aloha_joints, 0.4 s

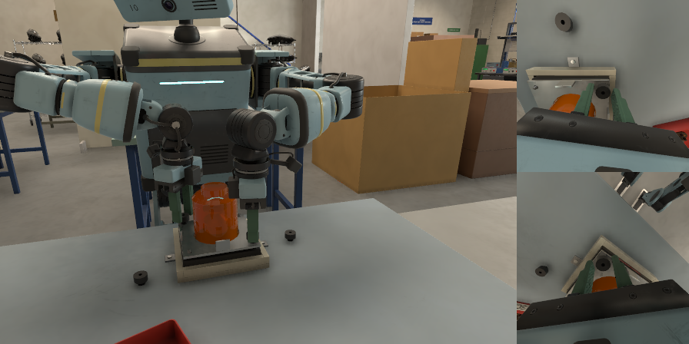R joints 117 24 -107 114 90 -74 -140, 393 -66 74, 0 0 -100, -76 64 0, 33. L joints 106 19 -94 84 -93 84 143, 521 63 74, 0 0 -100, 97 -23 0, 33. Torso joints 459. Base. Camera 1122 -93 404, -91 26 -31, 28 96 -1
[1.858, 0.327, -1.646, 1.475, -1.620, 1.466, 2.488, 0.30, 2.043, 0.416, -1.875, 1.995, 1.570, -1.296, -2.450, 0.30, 0.459, 0.000, 0.000, 0.000]

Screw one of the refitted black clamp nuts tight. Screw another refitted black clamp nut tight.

[1.867, 0.326, -1.657, 1.474, -1.610, 1.461, 2.751, 0.00, 2.046, 0.416, -1.880, 1.996, 1.571, -1.287, -2.716, 0.00, 0.459, 0.000, 0.000, 0.000]
